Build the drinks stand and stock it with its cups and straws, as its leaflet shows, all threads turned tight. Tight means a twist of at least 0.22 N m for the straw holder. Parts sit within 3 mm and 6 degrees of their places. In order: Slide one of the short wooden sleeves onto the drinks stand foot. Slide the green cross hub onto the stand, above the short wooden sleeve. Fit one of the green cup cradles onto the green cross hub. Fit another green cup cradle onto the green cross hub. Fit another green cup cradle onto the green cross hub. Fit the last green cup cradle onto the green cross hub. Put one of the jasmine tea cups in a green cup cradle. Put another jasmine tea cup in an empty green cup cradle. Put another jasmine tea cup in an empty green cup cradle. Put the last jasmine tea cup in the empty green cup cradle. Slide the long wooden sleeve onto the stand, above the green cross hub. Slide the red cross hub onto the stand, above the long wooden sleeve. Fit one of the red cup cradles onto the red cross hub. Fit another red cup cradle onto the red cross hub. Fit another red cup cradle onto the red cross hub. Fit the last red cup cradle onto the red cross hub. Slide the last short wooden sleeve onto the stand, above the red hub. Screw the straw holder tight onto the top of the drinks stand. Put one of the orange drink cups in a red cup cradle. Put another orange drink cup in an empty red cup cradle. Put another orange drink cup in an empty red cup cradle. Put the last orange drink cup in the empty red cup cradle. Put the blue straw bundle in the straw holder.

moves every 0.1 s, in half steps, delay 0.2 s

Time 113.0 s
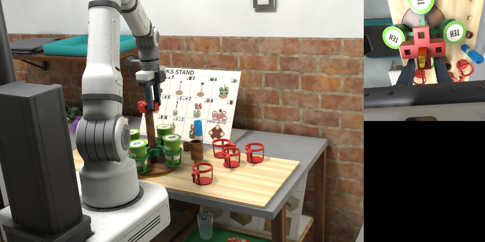C519 R470620643501600500550500587035e454511567

R546470503
R578496508500502500500
R601522517500506500500
R613544529500514500500
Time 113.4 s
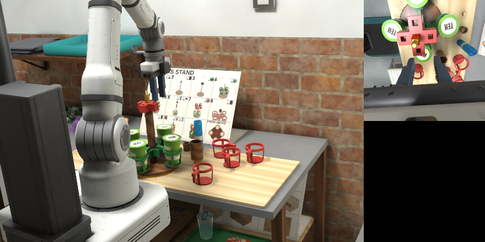C519 R476614643501600500550500586035e455510564

R613552541500522500500
R612558547500526500500
R608562550502526500519
R602572546502520498500
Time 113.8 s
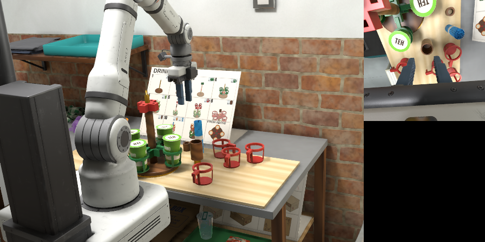C519 R499622650500600499560500580035e465516574

R591580540502512498537
R574594529
R555604522500502498533
R532596513
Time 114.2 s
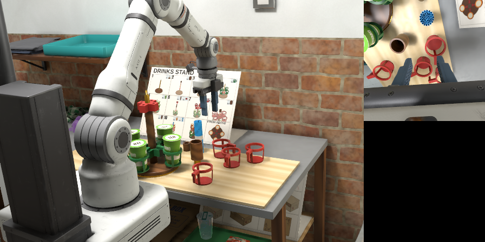C519 R519637658500600500569500573050e479529587

R515578508
R506558503
R504546501
R502528500
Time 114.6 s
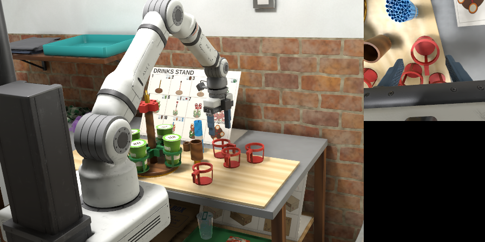C519 R525655661501600500569500572078e486541596

hold
hold
hold
hold
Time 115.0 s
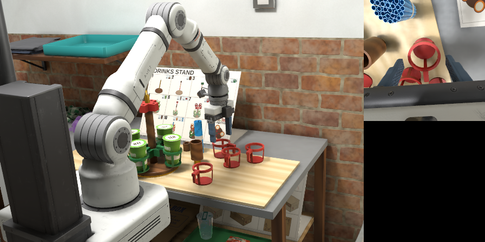C519 R526660661501600500569499572078e488544598

hold
R500508500
R500520500
R500532500500500502500
R500536500
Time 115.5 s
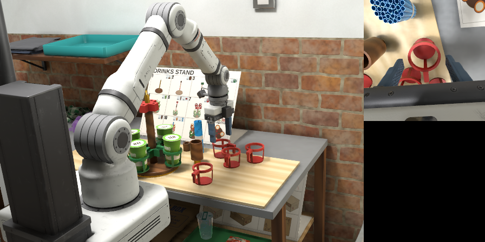C519 R526661661501600500569499572078e488545598

R500528500
R500514500502500500483
R498504500
R500502498
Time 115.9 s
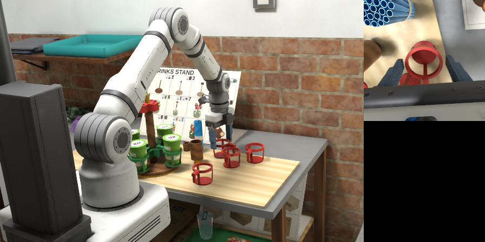C519 R526668661500600500569500572078e489548600

R500502500
hold
hold
hold
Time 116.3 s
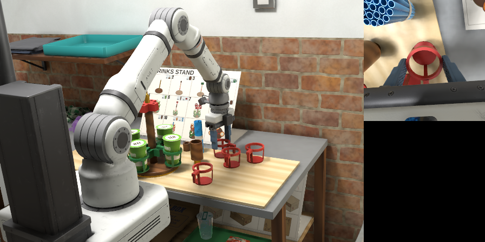C519 R526668661500600501569500572064e490548600

hold
R500494500
R500484500
R498462500500498500500
R497438495500496500500
R489410490500490500500
R483392481500484500500
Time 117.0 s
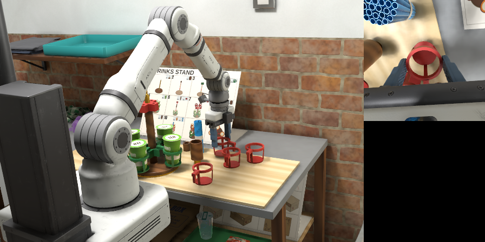C519 R526665661500600501569500573064e489547599

R468386469500474500500
R456390455500468500500
R442404441498460500500
R431418431498454500500
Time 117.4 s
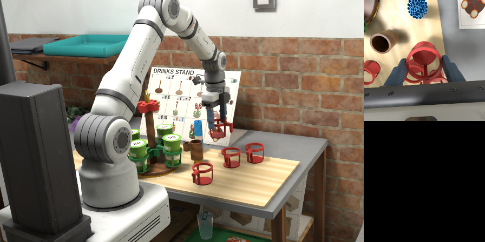C519 R522645657500600501560499580064e483534591

R420434423500448500500
R415444417500442502500
R411452416498436502500
R407458419498430500500
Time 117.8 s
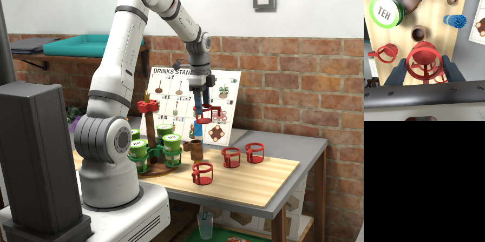C519 R509627644501600501533499595064e471518575

R401462429498424500500
R396464438498420502500
R392466462498420502500
R387470483500422502500
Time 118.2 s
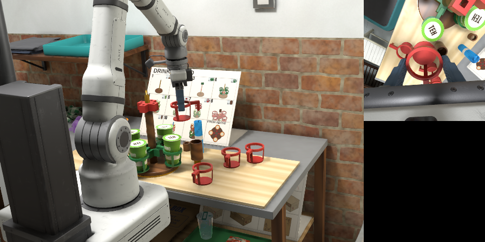C519 R490618628501600501485499599064e459508557

R383474509500424502500
R389478526500430502500
R412488531498442502500
R442500526500458502500
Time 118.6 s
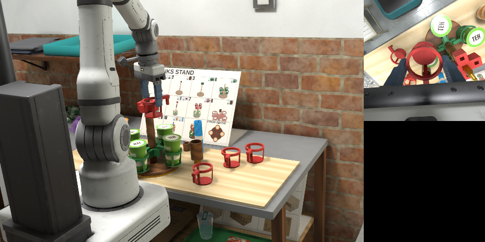C519 R468612623500600501435500576064e450505546

R469508516500476500500
R487510508500488500500
hold
hold
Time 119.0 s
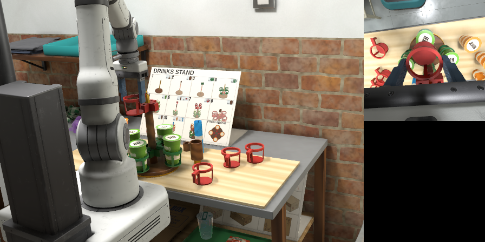C519 R454611628500600500415500553064e448505548

hold
hold
hold
R500502500
R500506500
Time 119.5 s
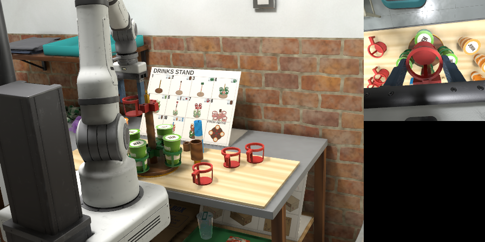C519 R454612629500600500414500551064e448505549

R500510500
R500512500502500502500
R500512500
R500512500
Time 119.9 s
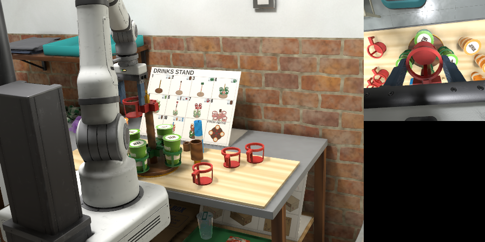C519 R454613629500600500414500551064e448506550

R498512500
R498512500
R500510500
R500510500
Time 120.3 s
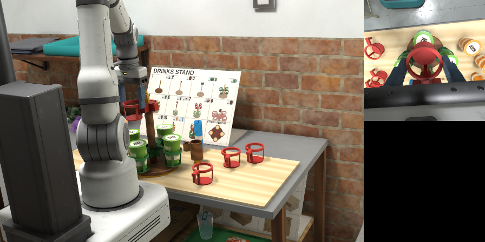C519 R454616629499600501414499551064e448506551

R500512500
R500512500
R500508500
R500506500500500500514
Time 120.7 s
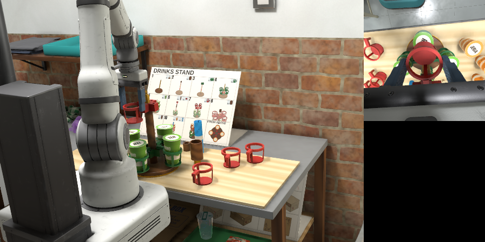C519 R454618629499600500414499551064e448506553

R500504500
hold
hold
R500500498
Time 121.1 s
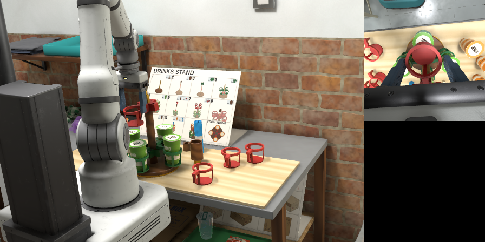C519 R454620629499600501414499551075e448506554

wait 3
R500500500
hold
hold
R500492500
R500484500
R503476496
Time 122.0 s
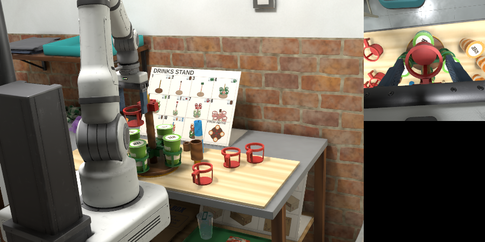C519 R454620629499600500414499551078e448506554

R509472491
R533468471498500500500
R558468450496500501500
R576480435491500505500
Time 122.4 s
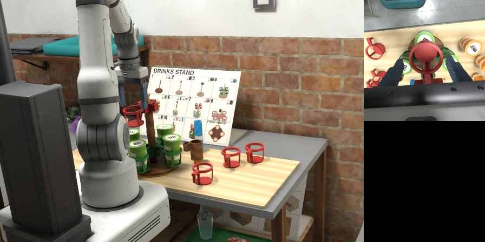C519 R455615627499600500414499551078e448506550

R585502432485500508493
R588534436480500509500
R589558443478500511476
R593572449480500509500
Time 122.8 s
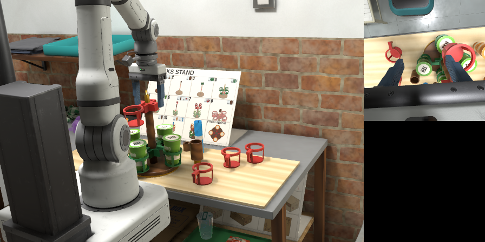C519 R470612614495600493414499551078e450504543

R592578453485500508471
R583588460489500504500
R572598466491500503478
R556608476
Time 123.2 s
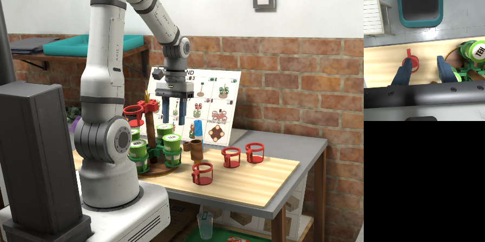C519 R489627604488598482414499551042e460507553

R541610484498498500495
R522594489
R509574493
R505556497
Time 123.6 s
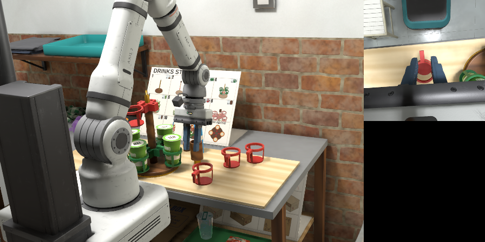C519 R499648600487597478414500550024e474515567

R502546498
R502528500
hold
R500500500
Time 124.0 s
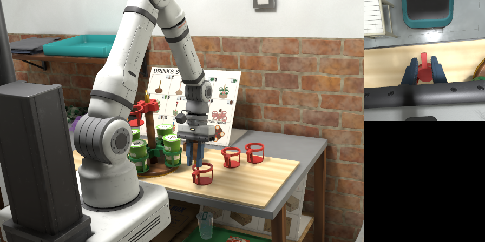C519 R500660599487597478414500550024e480521575

hold
R500500500
R500506500
R500516500
R500524500
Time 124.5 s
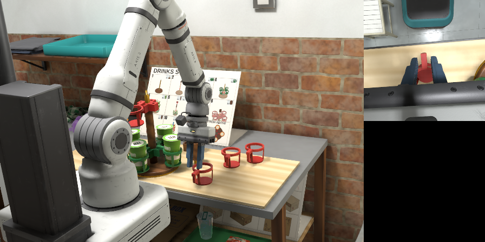C519 R500660599488597478414500550024e481522576

R500528500
R500520500
R500510500500500500484
R500504500
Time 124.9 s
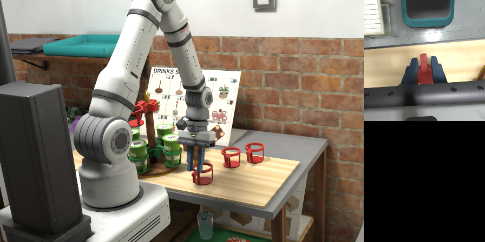C519 R500664599488597478414500550024e483525578

hold
R500502500
hold
hold
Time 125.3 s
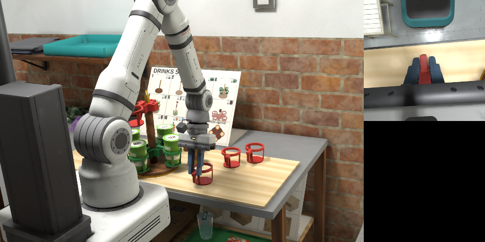C519 R500666599488597478414500550013e484526579

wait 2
R500494500500500500505
R500484500
R498460502500502500500
R498436502500504500500
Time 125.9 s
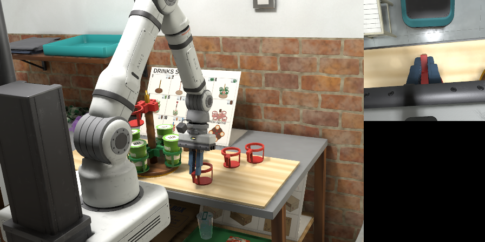C519 R500666599488597478414500550011e484525579

R493408507500510500500
R490388515500516502500
R480380527500526502500
R470382540498538500500
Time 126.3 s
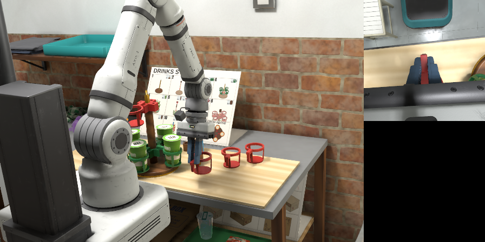C519 R500654600487597479415500553011e478519572

R457396558498554500500
R447410573500566502500
R444424581502578502500
R443430583502588502500
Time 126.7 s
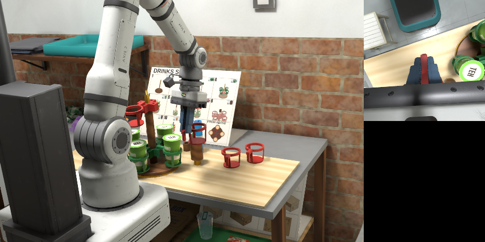C519 R494630607482597483432501573011e467511560

R445438581500592502500
R447446581500592502500
R447454583500588500500
R447462581502582500500
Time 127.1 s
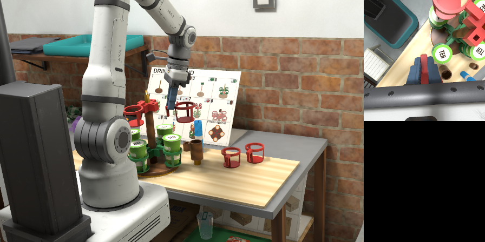C519 R483615624475597496484500599011e461508557

R458480563502564500500
R474498541502546500500
R489508521500526500500
R495510509500512500500
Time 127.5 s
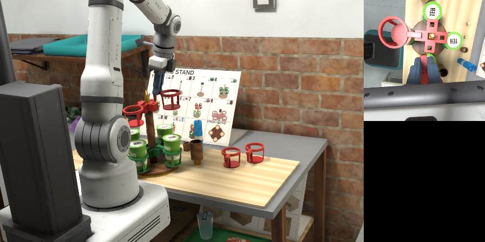C519 R473608639477597510538500592011e457508557

hold
hold
hold
R500500500
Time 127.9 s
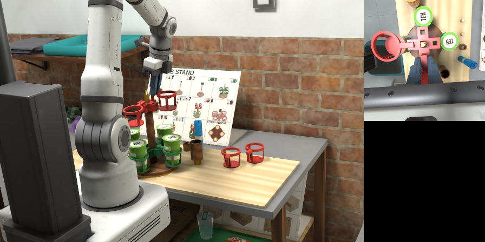C519 R471610642478597513549500587011e457508558

R500504500
R500506500
R500510500
R500510500
R500512498
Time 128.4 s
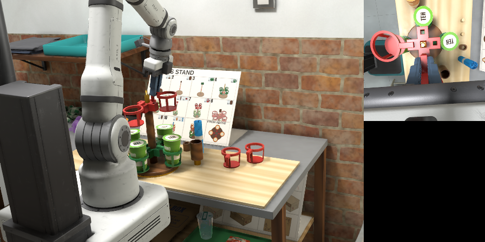C519 R471610642478597513549500587011e457508558

R500512498
R500512500
R500512500
R500512500
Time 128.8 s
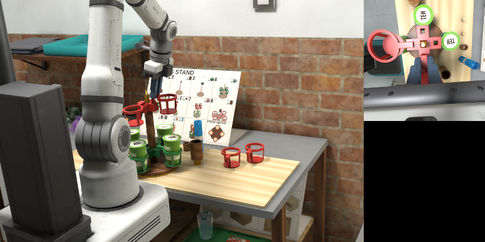C519 R471613642478597513549499587011e457509559

R500512500
R500510500
R500510500
R500508500
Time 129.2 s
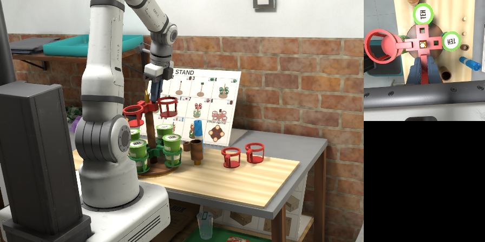C519 R471615642478597513549499587011e458509560

R500508500500502500512
hold
R500504500500500500500
hold
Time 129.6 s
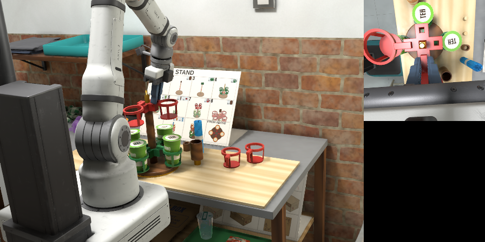C519 R471617642478597513550499587013e458509561

hold
hold
hold
R500492500
R500484500
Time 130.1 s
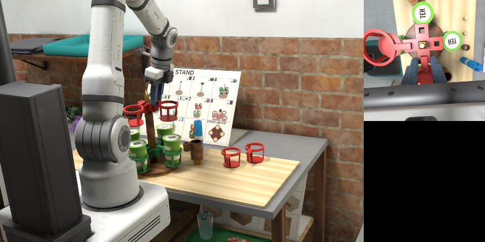C519 R471618642478597513550499587023e458510562

R504476501500496500500
R512474498500488500500
R545472495500468498500
R578474489498450498500
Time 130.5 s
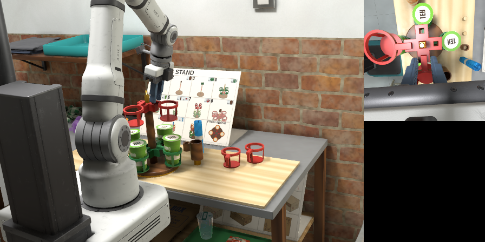C519 R471615642478597513549500587023e458509560

R603490487499436494500
R613510487498430490500
R614534485500428488500
R614552485500426486500
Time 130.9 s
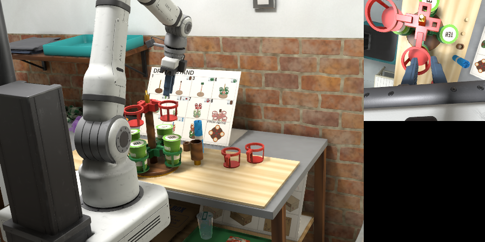C519 R485610640477597506520499598023e463511563

R612566484502428486500
R611570486504430484500
R611570488506436487500
R615568491508440487500
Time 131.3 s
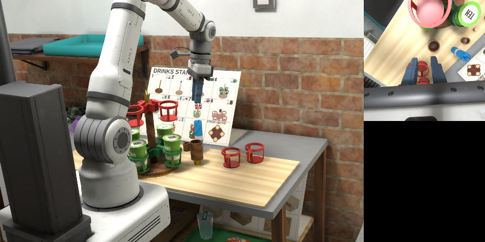C519 R508619637486599496469499595023e473517571

R612570492508444489500
R608574494507450491500
R590584495507458493500
R571592498507466493500
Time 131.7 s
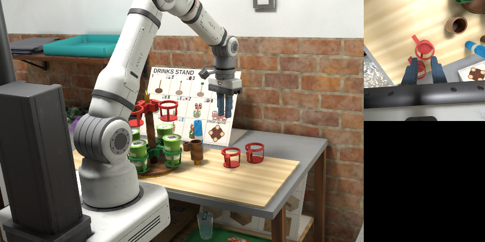C519 R531633635495600496432499573023e485524576

R544586501505476495500
R522574499503486496500
R508558499502492498500
R504544501
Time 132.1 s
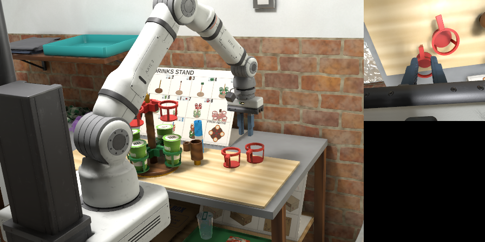C519 R546651634500600500416500554023e496535582

R502524500
R500510500
hold
hold
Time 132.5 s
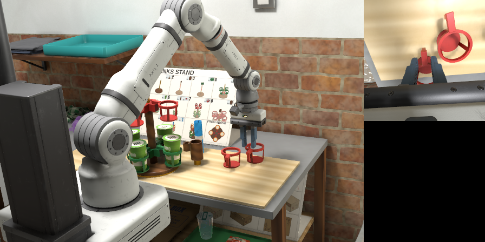C519 R548660634500600500414500551023e500539584

hold
R500506500500498500500
R500514500
R500522500
R500526500
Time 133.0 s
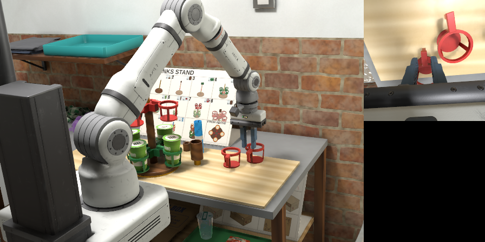C519 R548661634500600501414500551023e500540584

R500520500
R500510500500500498485
R500502500
hold
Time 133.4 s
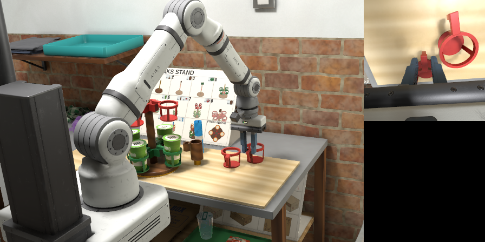C519 R548666634500600500414500550023e501542586

R500500500
hold
hold
hold
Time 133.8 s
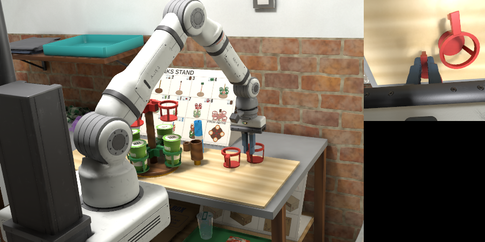C519 R548666634501600501414501550011e501542586

hold
R500494500
R500484500
R498462500
R493438503
R482412510
R469394518
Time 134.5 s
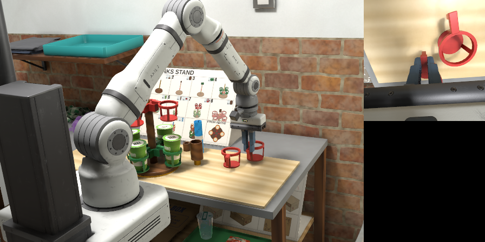C519 R548663634501600501414501550011e500540585

R447390529
R427400540
R412416548
R401426552
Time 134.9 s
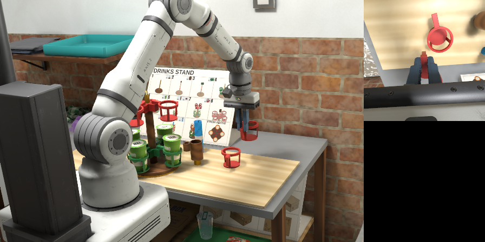C519 R541643638501600501414501550011e491530580

R393434553
R388438548
R385440537
R381440527
